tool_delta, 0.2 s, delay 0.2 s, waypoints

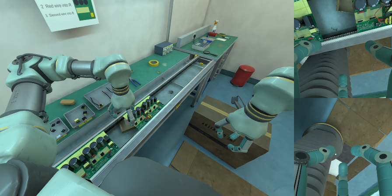R 299 391 190, 0 100 0, 80 0 -59, 32, tips 0 -24 146, 21 12 146, -21 12 147. L -96 413 316, 0 100 0, 44 0 90, 85, tips 0 51 147, 44 -25 147, -43 -25 147. Base. Head 22 42. Camera 671, 0 69 72, 100 0 0

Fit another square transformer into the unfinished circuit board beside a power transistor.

R499501500500500500501t500500500i500500500m500500500 L636485527500501470501t500500500i500500500m500500500 B500500500 E500500
